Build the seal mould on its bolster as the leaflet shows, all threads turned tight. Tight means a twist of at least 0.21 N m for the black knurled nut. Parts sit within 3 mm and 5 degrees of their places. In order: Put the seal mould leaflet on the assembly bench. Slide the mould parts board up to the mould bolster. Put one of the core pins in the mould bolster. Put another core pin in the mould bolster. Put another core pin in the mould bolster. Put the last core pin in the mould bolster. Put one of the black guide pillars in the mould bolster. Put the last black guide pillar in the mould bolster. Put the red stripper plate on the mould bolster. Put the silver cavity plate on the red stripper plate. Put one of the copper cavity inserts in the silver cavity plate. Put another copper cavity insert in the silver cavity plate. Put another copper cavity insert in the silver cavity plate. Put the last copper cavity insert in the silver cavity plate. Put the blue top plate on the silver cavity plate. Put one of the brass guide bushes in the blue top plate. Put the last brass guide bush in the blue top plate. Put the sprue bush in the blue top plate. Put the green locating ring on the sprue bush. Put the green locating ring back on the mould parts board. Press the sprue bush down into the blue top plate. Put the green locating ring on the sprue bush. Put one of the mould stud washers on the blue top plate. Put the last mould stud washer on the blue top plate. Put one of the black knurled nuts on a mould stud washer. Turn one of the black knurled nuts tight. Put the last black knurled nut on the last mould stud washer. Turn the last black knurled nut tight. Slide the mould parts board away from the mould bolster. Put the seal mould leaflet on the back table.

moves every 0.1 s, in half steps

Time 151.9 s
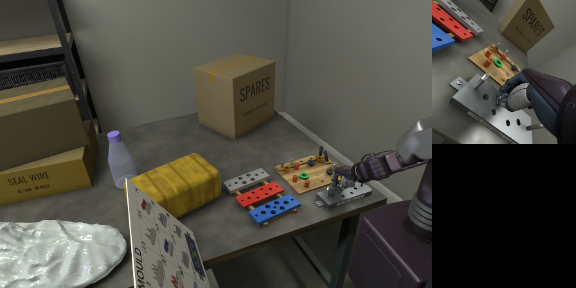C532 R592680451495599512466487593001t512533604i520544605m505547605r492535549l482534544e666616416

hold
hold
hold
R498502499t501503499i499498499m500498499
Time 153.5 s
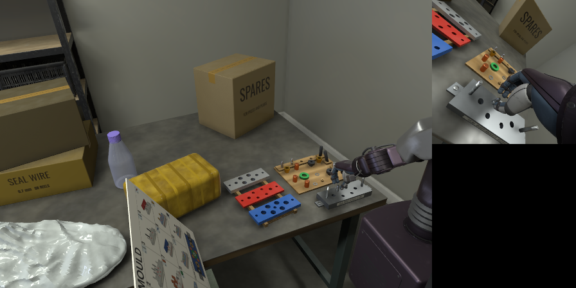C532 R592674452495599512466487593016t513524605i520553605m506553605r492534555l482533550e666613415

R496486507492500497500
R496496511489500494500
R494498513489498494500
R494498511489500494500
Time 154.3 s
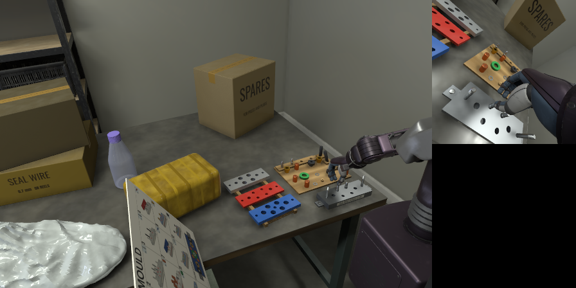C532 R591674455500600500466500594015t513525605i520553605m506553605r492534555l482533550e662608417

R498510499
R499508497
hold
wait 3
Rt499500500
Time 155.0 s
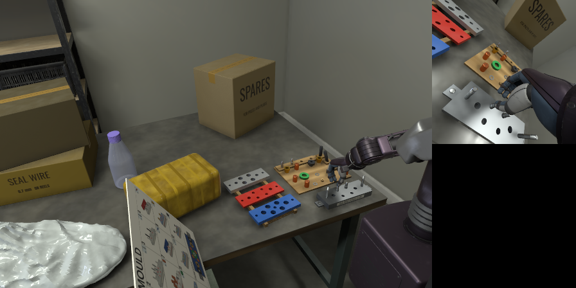C532 R591674455500600500466500594014t513526605i520553605m506553605r492534555l482533550e662609417

R499500497
R499494497
R498490499t500499500
R498490499
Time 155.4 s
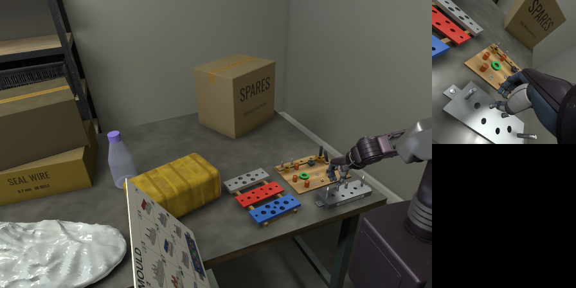C532 R591674455500600500466500594014t512526604i520553605m506553605r492534555l482533550e662609417

hold
hold
hold
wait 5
R492488510500504500500
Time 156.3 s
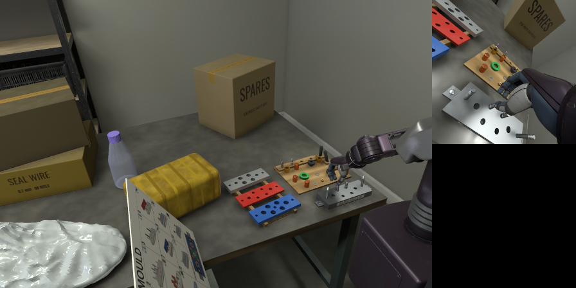C532 R591673455500600500466500594015t512526604i520553605m506553605r492534555l482533550e662608417

R481480525500510500500m500501500
R461484552500522500500e440484528
R445496576501534498500i500501500e413488540
R436502590501538498500t500499500e395500543
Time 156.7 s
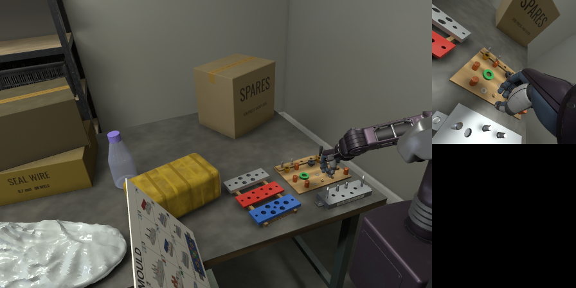C532 R584670465500600500480500598015t512526604i520553605m506553605r492534555l482533550e651606422

R434502592500540500500m500501500e390514539
R435502594502540501500e384518531
R435502592502540501500
R437502587503538499500
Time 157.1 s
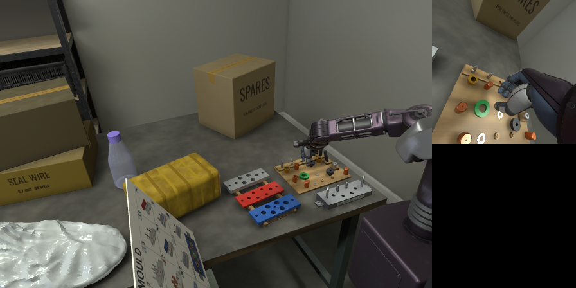C532 R571671485500600499508501600017t512525604i520554605m506554605r492534555l482533550e627609429

R446504575503534499500
R462508551502524501500
R480510527502512501500
R494508511
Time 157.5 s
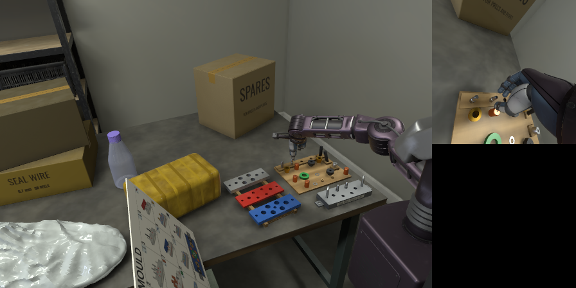C532 R563673496500600499525501597017t512525604i520554605m506554605r492534555l482533550e609617430

R497504503503502499500
R498502499
R498500499
hold
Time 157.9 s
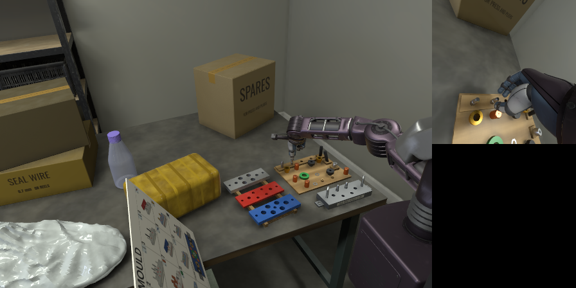C532 R562673497500600500526500597017t512525604i520554605m506554605r492534555l482533550e607618429

hold
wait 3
R501516498
R501532498
R500536500
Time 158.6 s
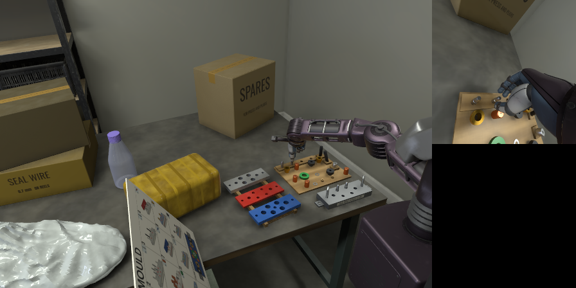C532 R562676497500600500526500597017t512525604i520554605m506554605r492534555l482533550e607620430

R500526500
R499514497
R499506497
R499502497
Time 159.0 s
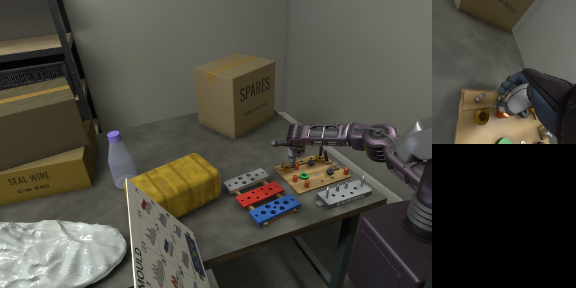C532 R563681497500600500526500597017t512525604i520554605m506554605r492534555l482533550e607622430

hold
Rt501505500i500496500m500494500
hold
Rt500505500i500496500m500494500
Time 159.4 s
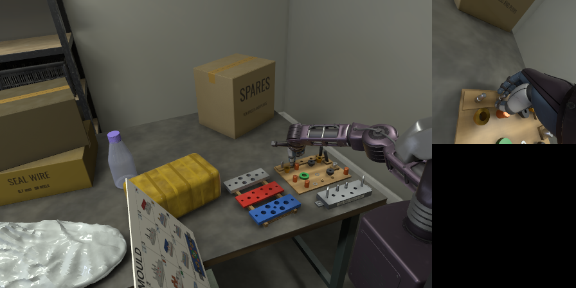C532 R562681497500600500526500597010t513528604i520551605m506550606r492534555l482533550e607622430

Rt500505500i500496500m500494499
Rt500504500i500496500m500494499
Rt500501500i500495500m500499500
Rt500502499i499500500m499499499
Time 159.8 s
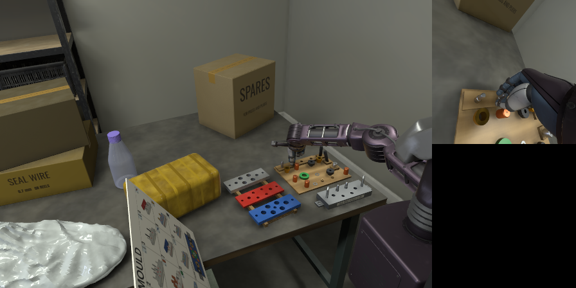C532 R563681497500600500526500597004t513530605i521548606m506546606r492534555l482533550e607622430

Rt501507497i499498499m499497498r500500499
Rt501507498i499499499r500500498l500500498
Rr500500497
Ri499497499m500498500
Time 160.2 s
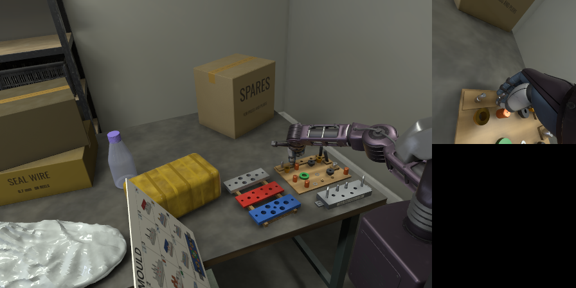C532 R563681497500600500526500597002t513532604i520549605m505545605r492534553l482533548e607622430

Rt500504499r500500498l501500498
Ri499496499r500501498
hold
R498492499
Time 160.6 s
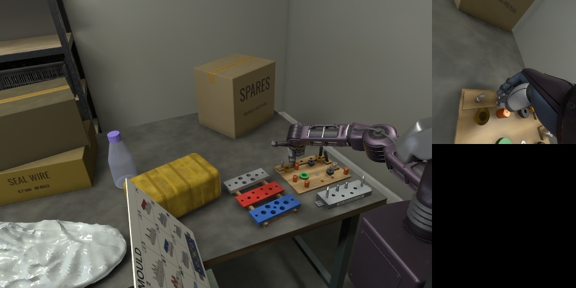C532 R563681497500600500526500597002t513532604i520548606m505545605r492534551l482533547e607622430

R499482497
R504468493e511472497
R512458483499498502500
R528456467500490500500
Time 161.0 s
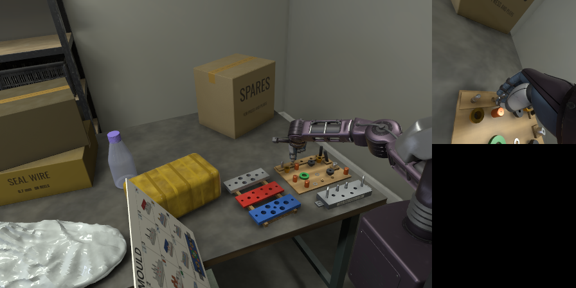C532 R563677496500600500526500597002t513532604i520548606m505545605r492535551l482533546e610618430

R546466444500478500500
R560478427500472500500t500506498l500501499
R566486417500470500500t500507498i499495498m500498499r499501499e620458481
R566490415500470500500m500497499r499501498l500501499e614466473
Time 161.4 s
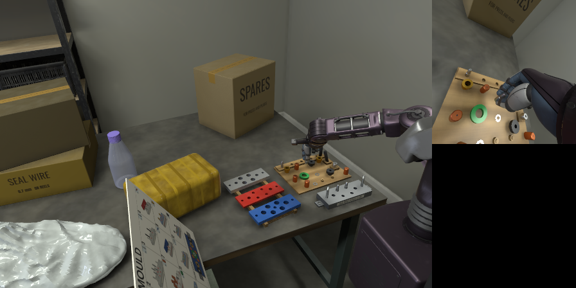C532 R575670483500600501508499600002t512532604i520548606m505545605r492535550l482534546e632608428

R566492415498470499500t500507498l500500499
R568492417498470499500l500500499
R567492419498470499500l500500499
R568492417498470499500e602498448
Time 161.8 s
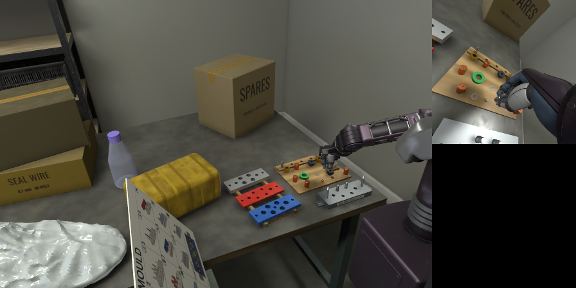C532 R589669466500600501487499599002t512532604i520548605m505544605r491535549l482534545e654605420

R566496417498468499500e600504441
R559508425498470499500
R548524438499478497500
R533536458499488497500
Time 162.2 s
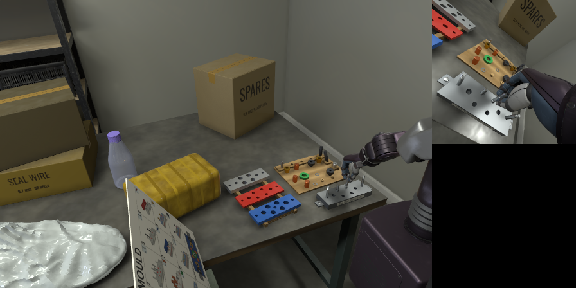C532 R601670451500600501468499595002t512532604i520548605m505544605r491535549l482534544e672608410

R516538478498494499500t500505499i499497499m500499499
R504530493
Rr500500501l501500501
R498502499
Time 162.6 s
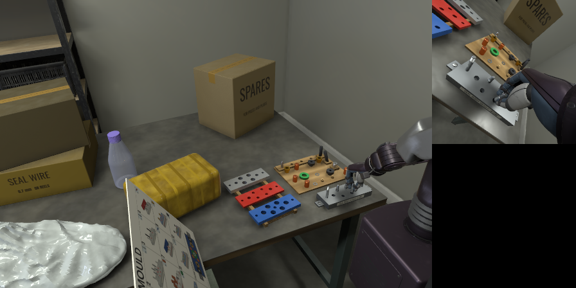C532 R603676448500600500465500594002t512532605i520548605m505545605r491535549l482534544e674612409

hold
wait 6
R499500497502500501500
R499502497503500503500
hold
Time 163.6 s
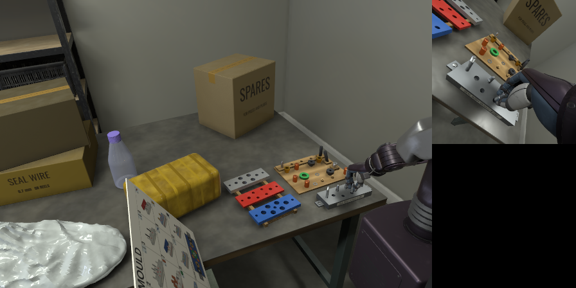C532 R603676448499600501465499594002t512532605i520548605m505545605r491535550l482534545e675613408

R501502498501500504500
R501504498
R499506496501500503500
R499506497
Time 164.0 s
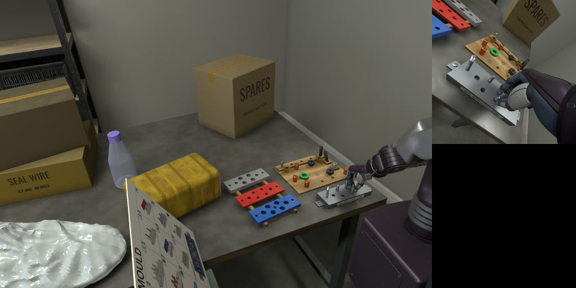C532 R604677448497600501466498594002t512532605i520548605m505545605r491535550l482534545e676614408

R498506499
hold
hold
hold
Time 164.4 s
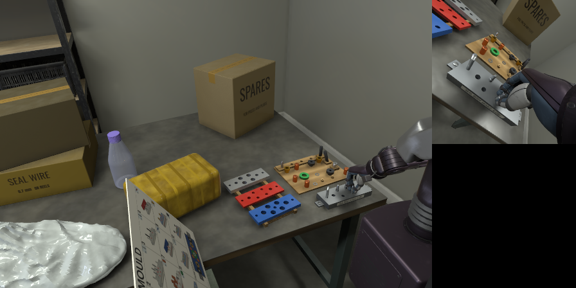C532 R604678448497600502466497594002t512532605i520548605m505545605r491535550l482534545e676615408

R499504497
R499508497
R498510499
R498508499
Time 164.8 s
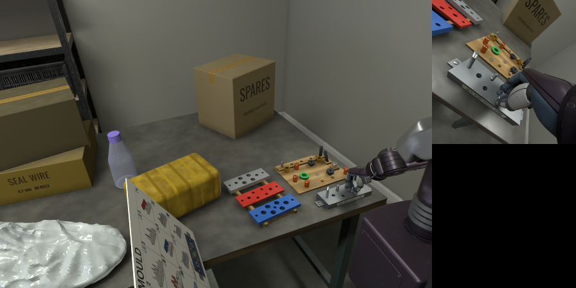C532 R604680448497600502466497594002t512532605i520548605m505545605r491535550l482534545e676615408

hold
hold
Rt499505498
Ri499495498
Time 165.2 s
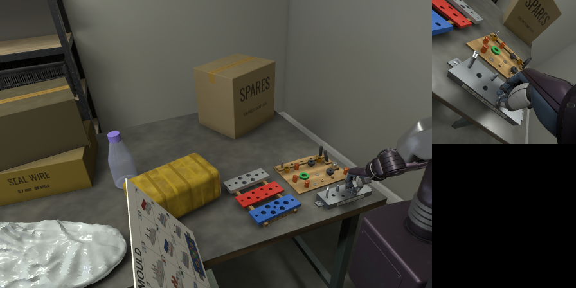C532 R604680448497600502466497594002t512532605i520548605m505545605r491535550l482534545e676615408

Rt499506498m500497499
Rt500503499i500498499m500499499
Rt500500501i500501500m500501500
Rt500498500i500503500m500502500
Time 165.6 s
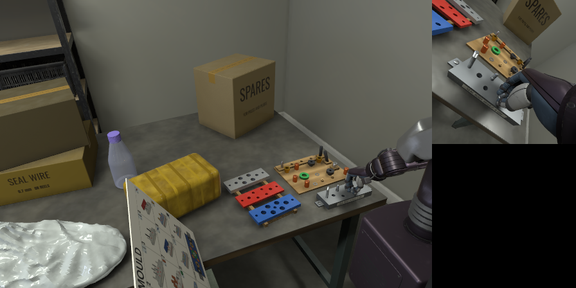C532 R604680448497600502466497594003t512532605i520549605m505546605r491535550l482534545e676616408

Rt500495500i500504500m500504500
Rt500493500i499505500m500507500r500500501l500500501
Rt501493500r500498503
Rt501493500i499500500m500503500l500500502
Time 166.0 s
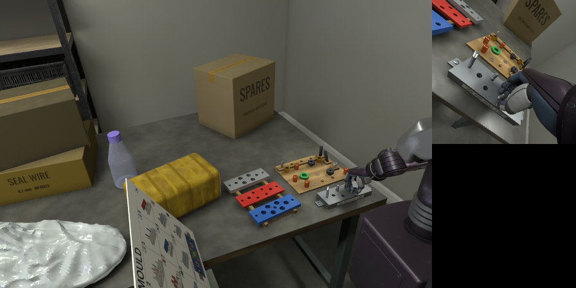C532 R604680448497600502466497594013t512528604i520554605m505552605r491535551l482534546e676616408

Ri500499500r500499504
Rt500497500r500500502
Rt500501500r500500502l500500501
Rt500503500l500500501
Ri500499500r500500501
Rr500500501
Rl500499501
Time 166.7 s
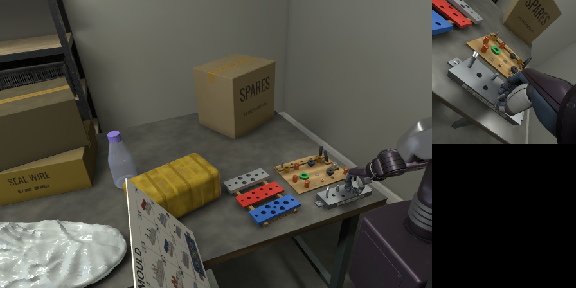C532 R604680448497600502466497594015t513525604i520552605m505553605r491534555l482534549e676616408

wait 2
R497500501
Rl501500501
Rt500502500
hold
Rt500503500l500499500
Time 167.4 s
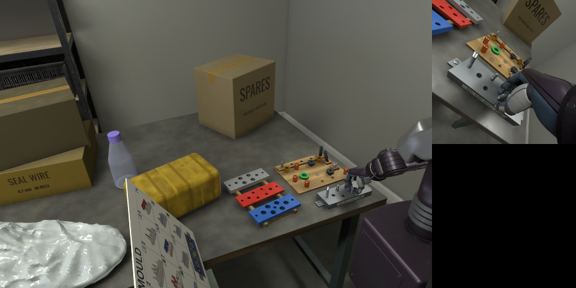C532 R604680448497600502466497594015t513525605i520552605m505552605r492534556l482533550e676616408

R498502499
Rm501501500
hold
R498500499t500503499
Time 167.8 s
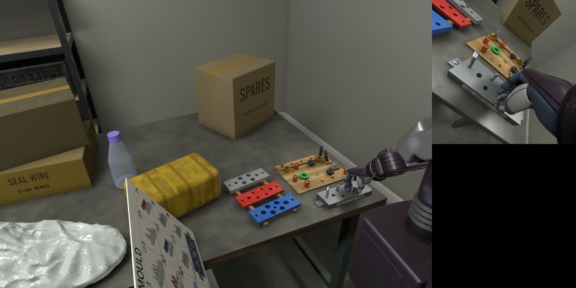C532 R604680448497600502466497594015t513525605i520552605m506552605r492534556l482533550e676616408

R495484503
R489462507i500501500m500501501
R472452522500508500500t500499500
R451456540501520498500t500498500
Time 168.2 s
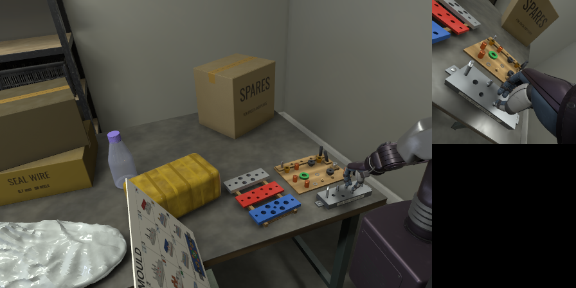C532 R601674450496600502467497594013t513528604i520553605m506553606r492534556l482533550e674612409

R430472559499530497500
R418490568498532499500t500498500m500500499
R415500571500532500500e388486557
R415502573501534498500i500501500
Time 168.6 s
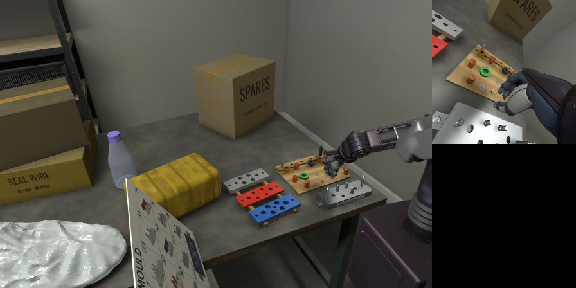C532 R586671463498600501488499599016t512525604i520553605m506553605r492534556l482533550e653608422

R414502575501534498500
R414502575501534498500m500501500
R416502573500534500500
R415502573500532500500t500499500e367526513
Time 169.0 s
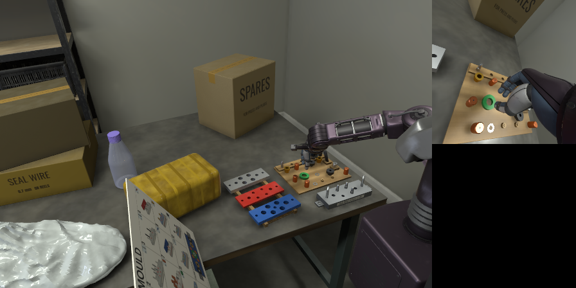C532 R568671479499600500513500599017t512525604i520554605m506554605r492534556l482533550e627610429

R420502570503530499500
R428502563503530499500
R449506544503522499500
R471510524503512499500
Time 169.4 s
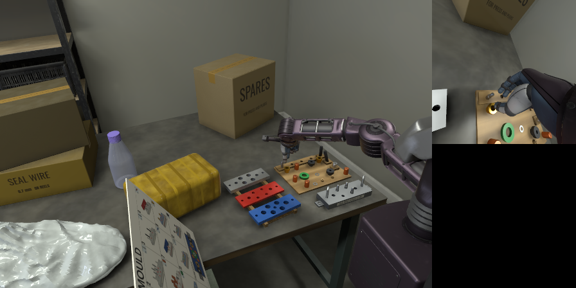C532 R553672491500600499532501595018t512524604i520554605m506554605r492534556l482533550e601618428

R490510511
R496506505e492520499
hold
R500500500500500500500
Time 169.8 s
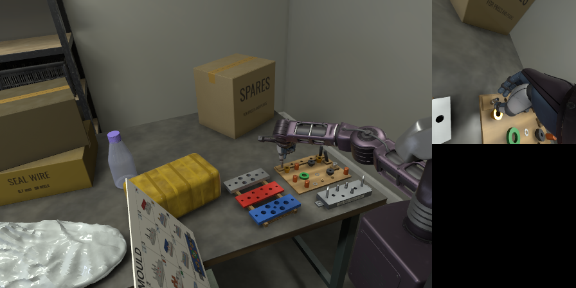C532 R552674493500600500534500594018t512524604i520554605m506554605r492534556l482533550e597622427

hold
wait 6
R501498498
hold
hold
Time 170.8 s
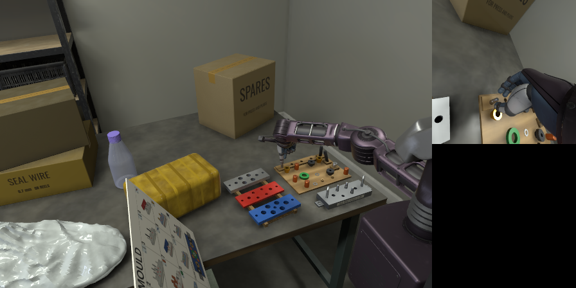C532 R552674493500600500534500594018t512524604i520554605m506554605r492534556l482533550e597622427

hold
R501514498
R501530498e503530503
R501534498
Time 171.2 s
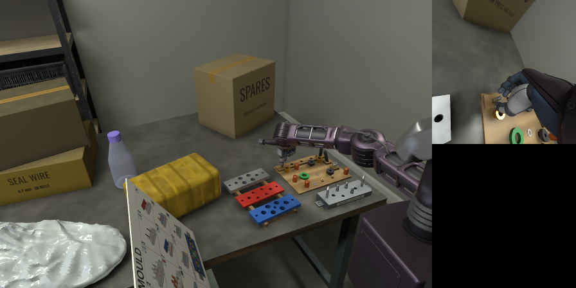C532 R552678493500600500534500594018t512524604i520554605m506554605r492534556l482533550e597624428

R501528498
R499516497
hold
hold
Rt500504500i500495500m500495500
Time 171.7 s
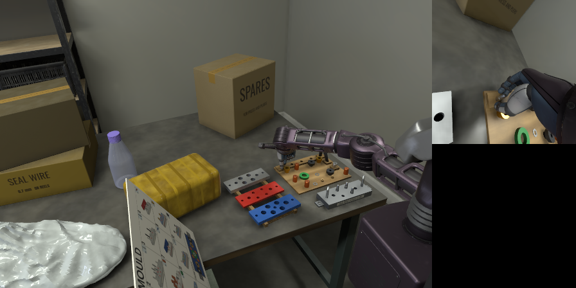C532 R552681493500600500534500594018t512524604i520554605m506554605r492534556l482533550e597627428

hold
Rt500504500i500495500m500495500
Rt500504500i500495500m500495500
R501500498t500504500i500495500m500495500
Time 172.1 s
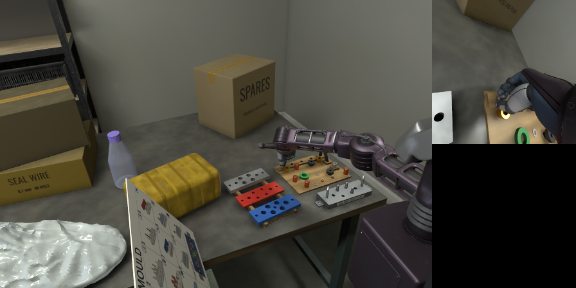C532 R552681493500600500534500594007t512529604i520548606m506548605r492534556l482533550e597627428

Rt500504500i500494500m500495500
Rt501500500i500498499m499499500
Rt501505498i499497498m499499499r500500499
Rt501508497i499496498m499498498r500500497l501500498
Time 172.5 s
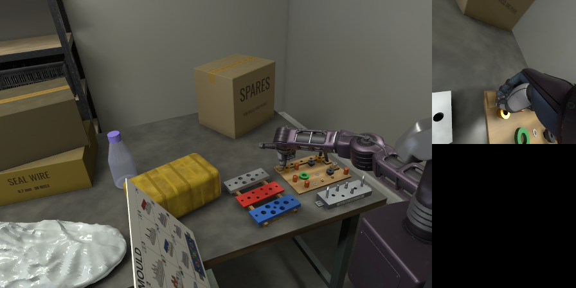C532 R552681493500600500534500594004t513529605i520546606m505545605r492534555l482533550e598627428

Rt501507498m500499499
Rt500505499l501500498
Rt500504499r500500498l500500498
hold
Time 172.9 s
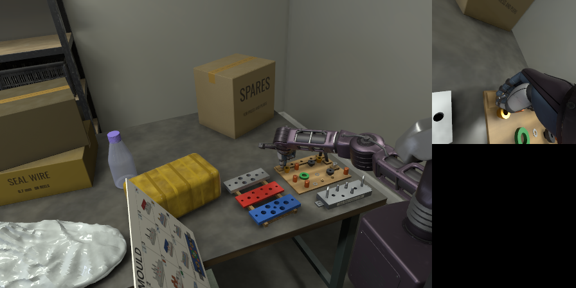C532 R552681493500600500534500594002t512531604i521546606m505545605r492533553l483533547e598627428

Rr500501498l500501499
R499492497
R499480497
R504470493500498500500m500498500r500501499l500501499
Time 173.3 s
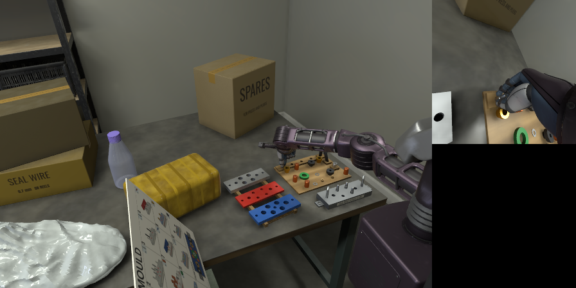C532 R552679493500600500534500594002t512531604i520546606m505545605r492534551l482534546e598627428

R515464482500494500500t501505499e539462509
R532466462500486500500i498495498e574440512
R552474439500476500500t501506498r500500499e606428510
R567484425500470500500t501508498i498494498m500497499l500500499e618426499
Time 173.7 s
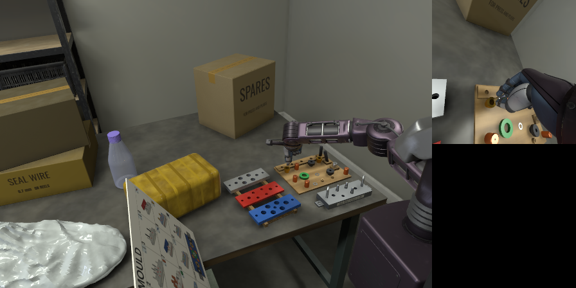C532 R558673486500600501525499597002t512531604i520546606m505545605r492535550l482534545e611616430

R572488418498466499500i499494498r500501499e620436489
R570490416498466499500r500501499e613454483
R570488418498466499500e613470477
R570488418498466499500e609480471
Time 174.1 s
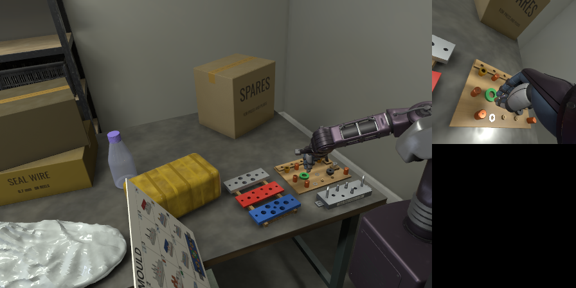C532 R571671472500600501504499600002t512531605i520546606m505545605r492536549l482534544e635605427

R570488418498466499500e609490465
R567488419498466499500e608504460
R566492421498466499500e606512453
R559504431498470499500e591516455
